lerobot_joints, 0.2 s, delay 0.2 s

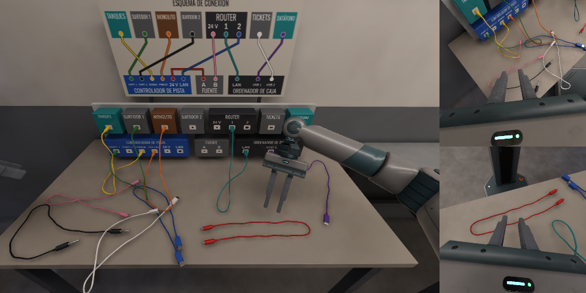R joints 71 39 -72 94 111 -103 -96, 508 -170 81, -51 25 -82, 44 90 -1, 30. L joints 124 97 -105 108 105 -77 -22, 499 554 243, 47 -33 -82, -57 -82 1, 30. Torso joints 648. Base. Head 0 36. Camera 139 6 589, 81 0 -59, 0 -100 0
{"right_j1.pos": 71.1, "right_j2.pos": 38.8, "right_j3.pos": -71.5, "right_j4.pos": 93.9, "right_j5.pos": 110.8, "right_j6.pos": -102.6, "right_j7.pos": -95.5, "right_grip.pos": 23, "left_j1.pos": 124.1, "left_j2.pos": 96.7, "left_j3.pos": -104.9, "left_j4.pos": 107.9, "left_j5.pos": 105.4, "left_j6.pos": -76.8, "left_j7.pos": -21.7, "left_grip.pos": 23, "t1.pos": 647.5, "forward.pos": 0.0, "left.pos": 0.0, "turn_left.pos": 0.0, "pan.pos": -0.1, "tilt.pos": 36.0}

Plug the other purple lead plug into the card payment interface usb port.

{"right_j1.pos": 71.1, "right_j2.pos": 38.8, "right_j3.pos": -71.5, "right_j4.pos": 93.9, "right_j5.pos": 110.8, "right_j6.pos": -102.6, "right_j7.pos": -95.5, "right_grip.pos": 23, "left_j1.pos": 124.1, "left_j2.pos": 96.6, "left_j3.pos": -104.9, "left_j4.pos": 107.9, "left_j5.pos": 105.3, "left_j6.pos": -76.7, "left_j7.pos": -21.7, "left_grip.pos": 23, "t1.pos": 647.6, "forward.pos": 3.5, "left.pos": -94.3, "turn_left.pos": -0.2, "pan.pos": -0.2, "tilt.pos": 36.0}
